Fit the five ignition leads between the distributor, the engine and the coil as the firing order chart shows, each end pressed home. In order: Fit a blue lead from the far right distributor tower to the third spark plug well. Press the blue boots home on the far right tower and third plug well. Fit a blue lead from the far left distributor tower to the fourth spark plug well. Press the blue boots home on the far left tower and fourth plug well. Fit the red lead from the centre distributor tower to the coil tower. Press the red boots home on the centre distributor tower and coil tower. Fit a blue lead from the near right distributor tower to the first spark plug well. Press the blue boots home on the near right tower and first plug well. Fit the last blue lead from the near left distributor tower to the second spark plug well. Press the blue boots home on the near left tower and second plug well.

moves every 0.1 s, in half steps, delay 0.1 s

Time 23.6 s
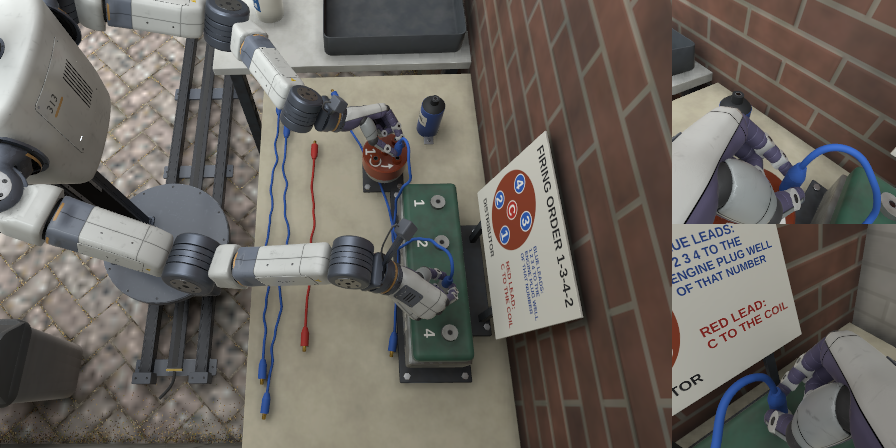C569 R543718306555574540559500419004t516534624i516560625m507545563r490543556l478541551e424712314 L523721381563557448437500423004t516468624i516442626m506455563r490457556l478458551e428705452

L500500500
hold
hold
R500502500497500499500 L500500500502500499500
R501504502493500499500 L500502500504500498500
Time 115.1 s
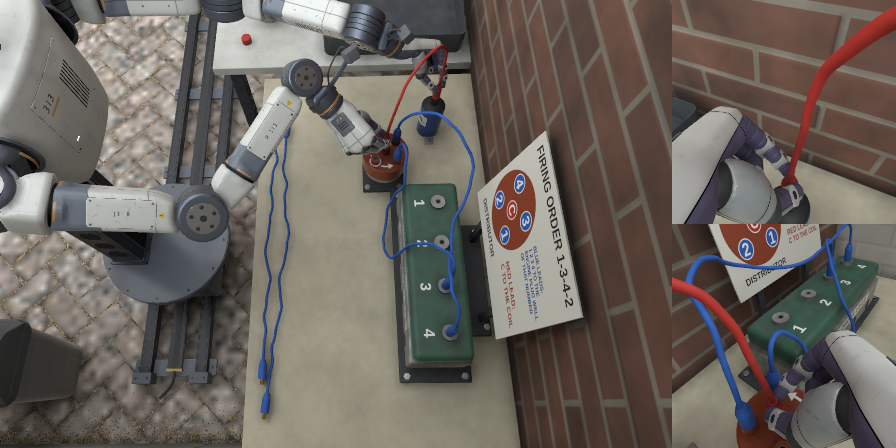C569 R516720385559577522535500406001t517535624i517556625m506545563r490542556l478541551e427708338 L547719419541578453424501435001t516465623i516443625m507455563r490457556l478459551e432688457

R511546500 L508556499
R512552502 L509564501
R514558503 L510570502
L509564501
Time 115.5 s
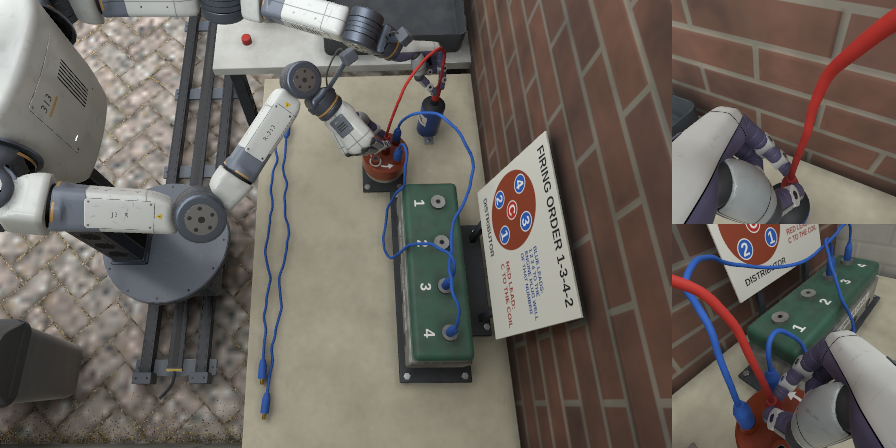C569 R516721384560576522535499406001t518535624i518556625m506545563r490543556l478541551e427709338 L547720419542577452424502435001t517465624i516443625m507455563r490457556l478459551e432689456

L509564501
hold
hold
hold
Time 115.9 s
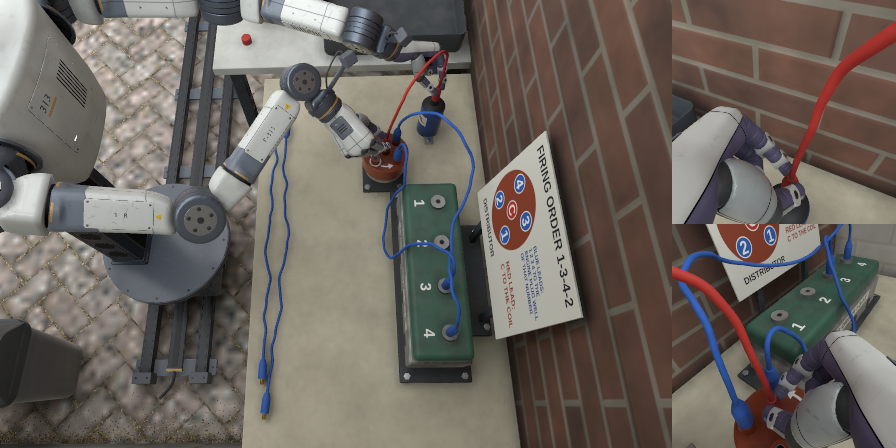C569 R516722384561576522535499406001t519536623i518557625m506545563r490543556l478541551e427709338 L547720419543577452424502435001t518465624i516443625m507455563r490457556l478459551e432690456

hold
R512540504t500527488 L508550499
R510530502 L506538500t501473488i505528486
R507522501t500526489i504473487 L504526500
R505514502t499520492i502480491 L502516499t501480493i504521491e500492506
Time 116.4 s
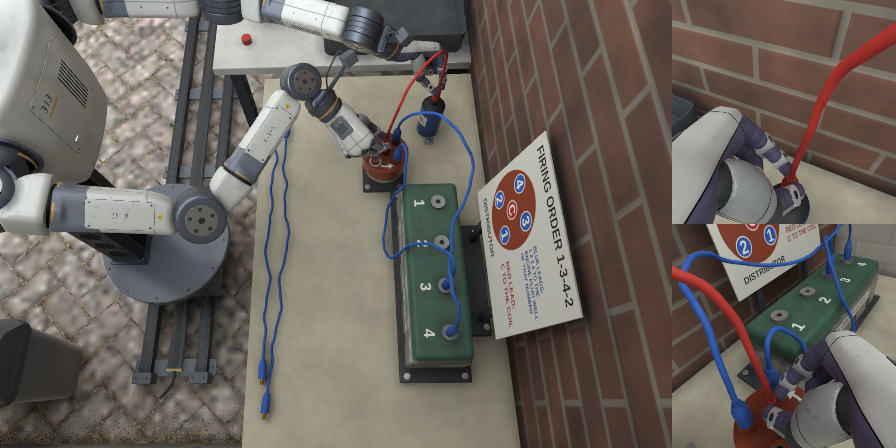C569 R516722384560577522535500406001t519536623i518557625m506545563r490543556l478541551e427709338 L547720419542577452424501435001t517466624i517443625m507455563r490457556l478459551e432689457

R503512503t500507498i501493498 L502512499t500493498i501507498
R503512501t500499500i500501500 L500512500t501501500i501499500
R503514503t500497500i498503500 L500520500t501503500i500497500
R505518502t500496500i499504500 L501528502t501505500i500496500
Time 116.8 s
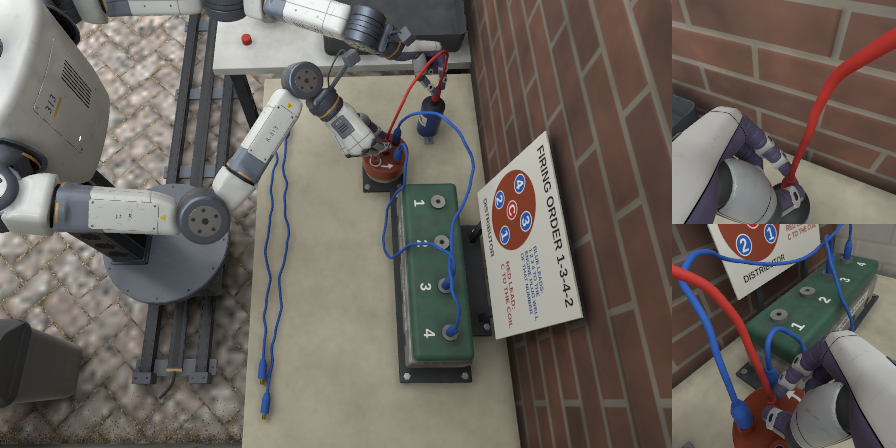C569 R516722384558578522535500406003t519534624i518559625m506545563r490543556l478541551e427709338 L547720419540578453424500435003t517467624i517441626m507455563r490457556l478459551e432688458

Rt500497500 L503524501t499506500i499494499m500501505r500502503l500500503
Rt500498500 Lt498505500i499494499m500501504r500504505l500501503
Lt498502500i499496500m500501508r500501505l501502506
Lt498499500i499499500r500501503l500501504
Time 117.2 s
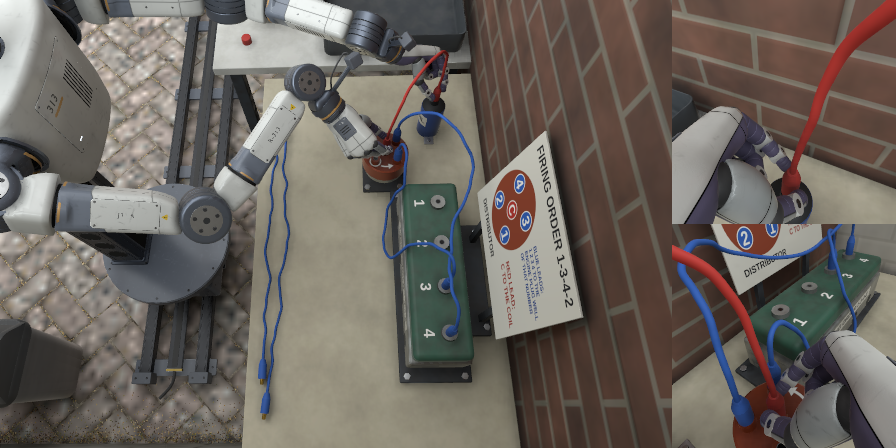C569 R516724384558579522535500406009t519530624i517563625m506545563r490543556l478541551e427709338 L547724419540579453424499435013t517473624i516434625m507456567r490460559l478459554e432689457

R500502500t496503501i498496500m500498512r500498510l501498509 Lt499495500i500503500m499500506r500500506l501501505
L500502500i500504500
Ri499495500 Lt500496500
Rt500504499i501495499l500500502 Lt500502500i500504500m500500501
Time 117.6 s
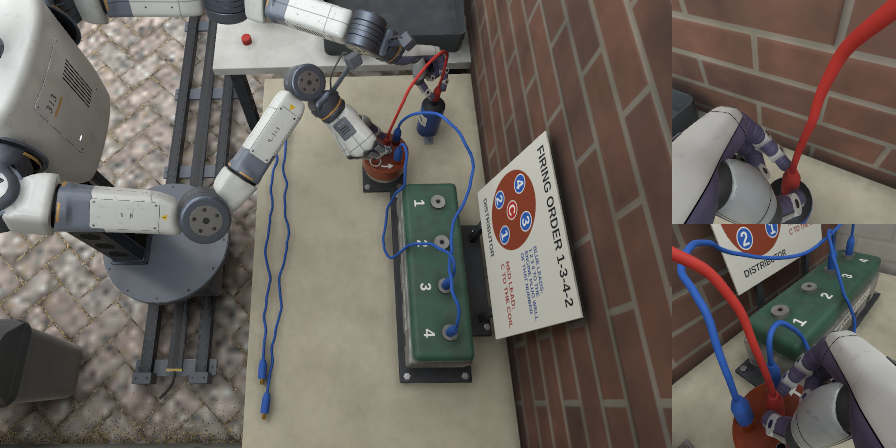C569 R516724384558579522535500406006t516531625i515561626m506543573r490540565l479539559e427709338 L547723419540579453424499435008t515470624i515436625m506457573r490460566l479461559e432689458

Rt502515495i503485494m500500498r500500498l500500498 Lt500502500i500504500
Rt503525490i505475489m500500497r500500497 Li501504500
Rt503527488i505473487m500500497l501500497 Li501504500
Rt503528488m500500497r500500497l501500497 Lt500497499i500503499
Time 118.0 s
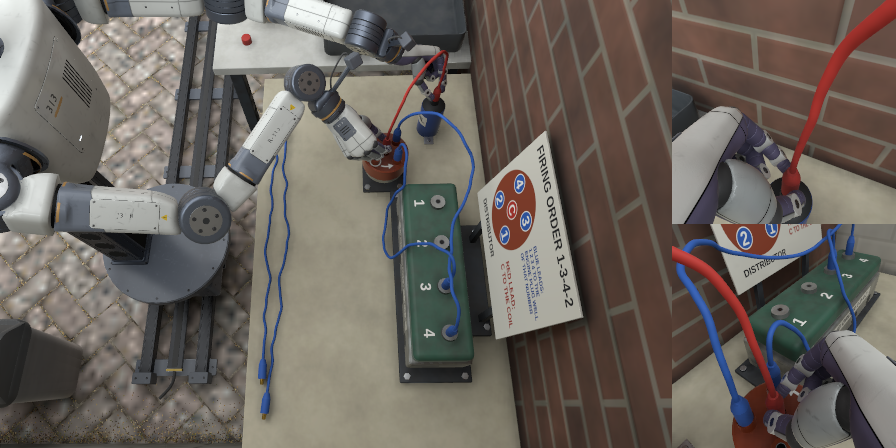C569 R516724384558579522535500406003t516533624i516559625m506543572r490540564l479539558e427709338 L547723419540579453424500435008t515472624i516440626m506457574r490460566l479461559e432689458

Rt503520493i504480492m500500497r500500497 Lt501488497i501511496m500500498r500500498l500500498
Rt501512497i502487496m500500497l500500498 Lt502478493i503520491m500500497r500500497
Rm500500497r500500497l500500498 Lt503474490i505525488m500500497l501500497
R500500500t501514496i501485495m500500497l500500498 Lm500500497r500500497
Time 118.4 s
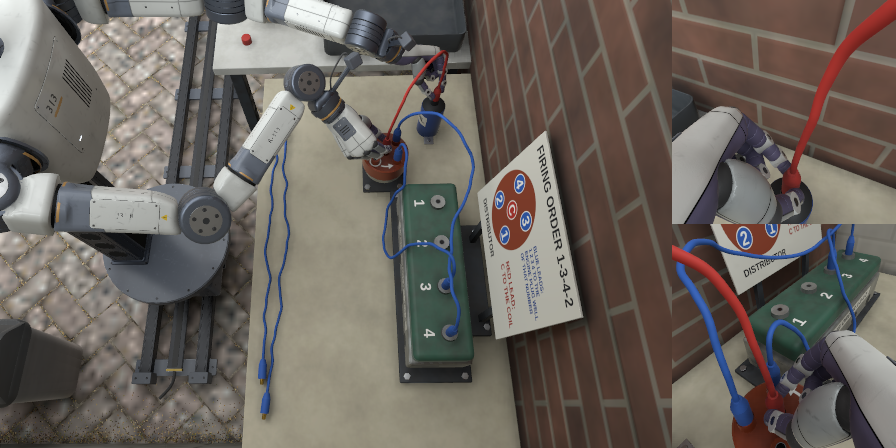C569 R516724384558579522535500406004t516533624i516560626m506544569r490540561l479539555e427709338 L547724419540579453424500435004t515468623i516442625m506457572r490460564l479461558e432689458

Rt502512496i502486495m500500497r500501497l500501498 Lt503475490i505525488m500500497r500500497l501499498
R498498501m500500497l500501498e503494497 L500496500m500500497l500500498
R498496501m500500497r500501498 L497494499m500500497r500500497l500500498
R498494501r500501499l500501499 L497492499m500500497l500500498
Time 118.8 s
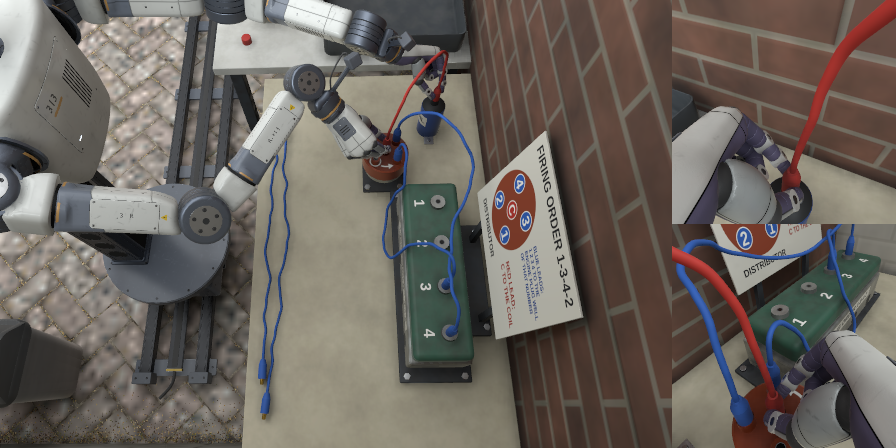C569 R516724384558579522535500406004t516533624i516560626m507544565r490541557l479540552e427708337 L547723419540579453424499435004t515468623i516442625m506456568r490460561l479460555e432689458

Rt503516495i503484495m500501498l500501499 L497492499
Rt503519493i503482493r499501499 Li505526488m500500497r500499497l500499498
Rt504521492i504479491r499501499
Rt504524491i504476490
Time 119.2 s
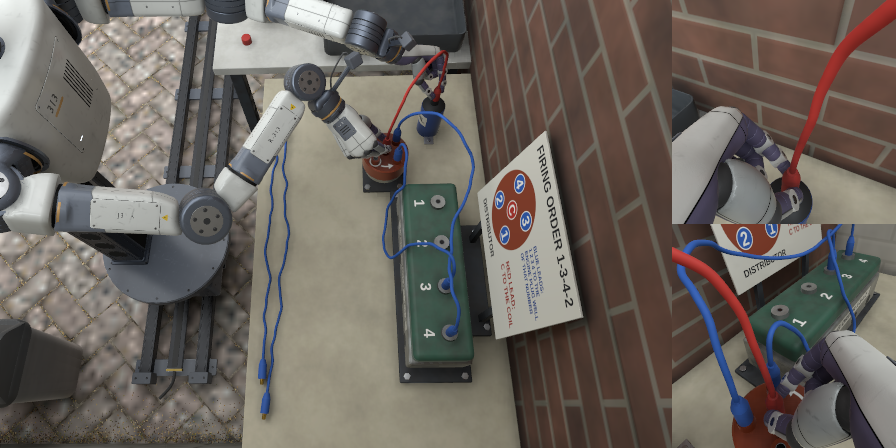C569 R516724384557579522535500406004t515533624i516560626m507545563r490542556l478541551e427708337 L547723419540579453424499435004t514468623i516442625m506456565r490459558l479460553e432689458

Rt505526489i505474488 Lm500499498r500499499l500499499
Rt504527488i503473487r500501500
Rt503521492i502479491 Lt503481494i503520492
R496494500t501507498i502493498r500500499 Lt501493498i501507498m500501501
Rt500499500i501501500r500499500 L496492502t500501500i500499500r500501500l500501501
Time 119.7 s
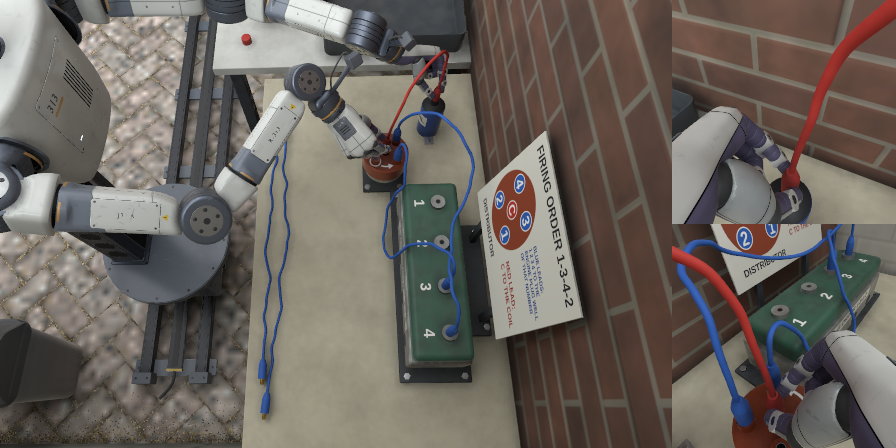C569 R516724384557579522535500406004t515534624i515560626m507545563r490543556l478542551e427708337 L547723419540579453424499435004t514468623i516441625m506455563r490458557l478459551e432689458

R493492499t500496500i501503500 L494490502t500503500i500497500
R492488497t501495500i501504500 L493488505t501505500i500496500
R484490494t500493500i500506499m500499505r500499504l500500503 L490492513t501506500i499494499m500500505r500501504l501501503
R474490489t500496500i499505500m500499506l500499503 L484494520t501503501i499494500m500500504l501501504
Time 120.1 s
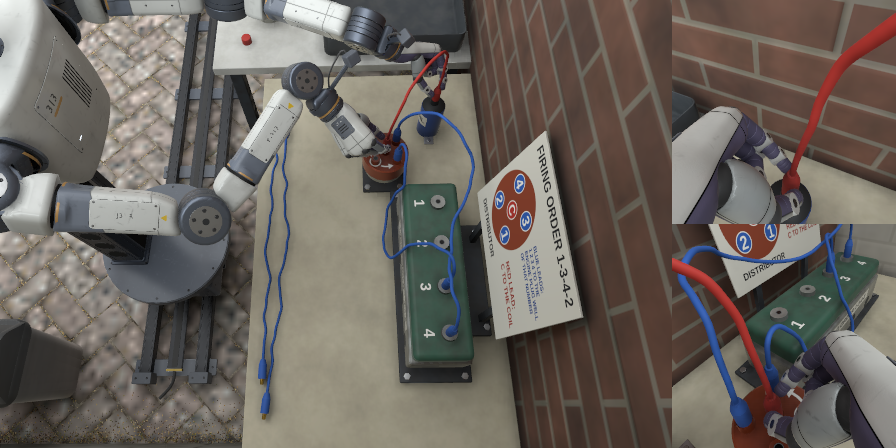C569 R515721384558578522535500406010t515530624i517564626m507545563r490542556l478541551e427708336 L546721420540578453424500435010t514472624i516437625m507456564r490459557l478460552e431688460

R458482478m500500506r500499507l501498506 L476486532i500496500m500500503r500500507l500501503
R447466466i499500500m500500506 L467474540i500499500m500502504l500500502
R441454447498500501500m500500502r500500504l500500503e496504439 L453456543505502502500l500500502
R440450429495496504500m500500502r500500502l500500502 L443446539510504504500m500501504r500500502
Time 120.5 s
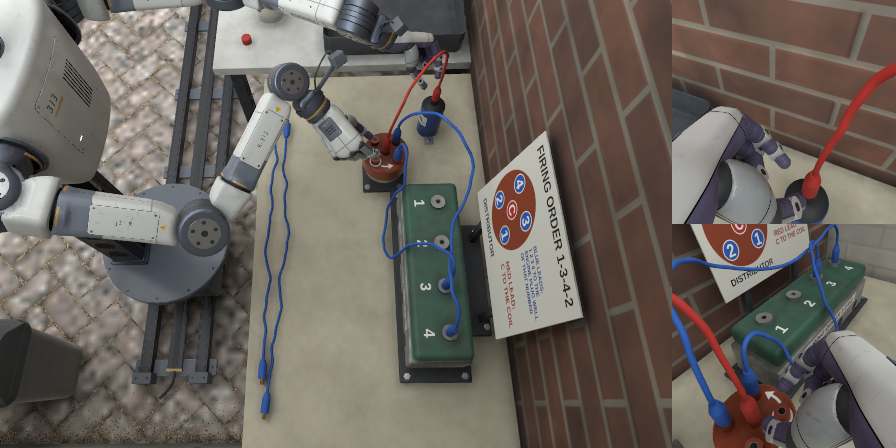C569 R506716379558579522536500407014t515527624i515568626m507544571r490540563l479539557e426711328 L541717426540579453424500435014t515474624i515432625m507458570r490460564l478461556e428688473

R445450408487492510500m500500502r500500502 L431440527520508507500l500500502
R450456395480486515500t500499500e493472401 L420446510528512510500e480464556
R454466389474484520500m499500502l501500501e494434377 L413458495533514512500m500499501r500500501l501500502e485460541
R458474388471482523500i500501500m499500502e487416369 L413470489534514514500t500501500i500499500e488464529
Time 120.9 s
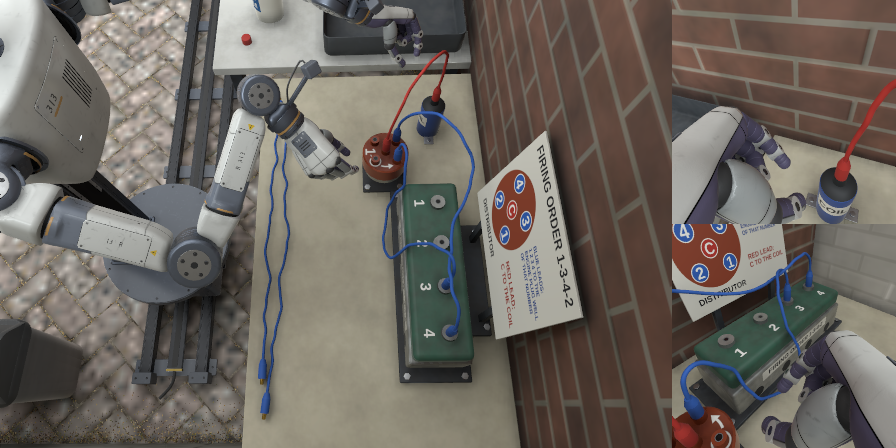C569 R495707360551584518542494410015t515526624i515567625m507544573r490540566l478539559e425705307 L526706431534587464420506440013t515474624i515432625m507458572r490460565l478461558e424682484

R458480383470480526500e473424379 L415482483537516515500m500499501e490470517
R457486386468476526500m500500501e461448395 L418488480538516514500e494472507
R458490390466476527500e453462409 L422494478538516514500m500499501e500474500
R462494392463476526500t500499500e452464420 L425498477537516515500e503474497
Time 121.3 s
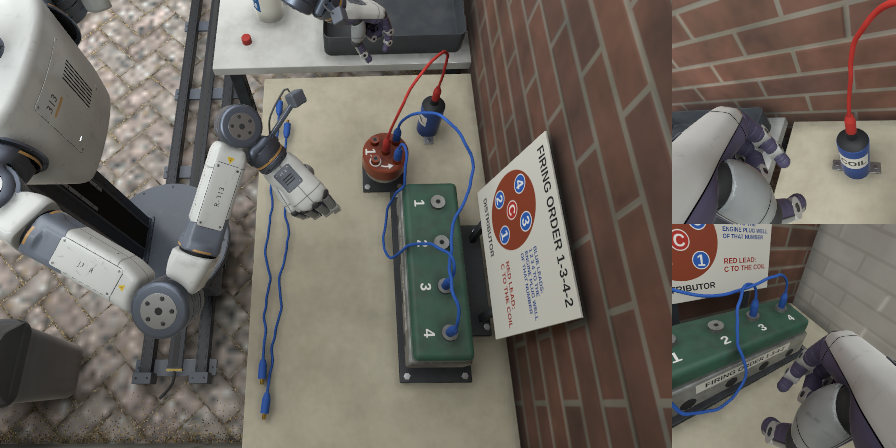C569 R485704337534594504557483420016t515526624i516568625m506543574r490541566l479539559e417693285 L508703429523596484414513451015t514475624i515431625m507457573r490460566l479461560e423677487

R463498394463476526500 L428504478537516515500
R462502399464476528500 L428510478538516514500t501501500
R463506401464476528500 L430512477538516514500
R463510401463476526500 L431518479538514514500
